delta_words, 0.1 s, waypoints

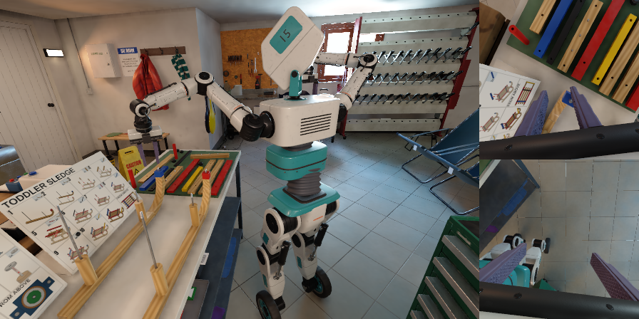R 392 235 1364, 0 100 0, 89 0 46, 128. L -425 395 916, -10 98 18, 89 0 46, 45. Base. Camera 602, -2 40 92, 100 4 0

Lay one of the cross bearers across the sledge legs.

R left 1 tipaway 0 L right 2 down 22 away 56 tipnear 3 cw 11 tipright 1 B500500500
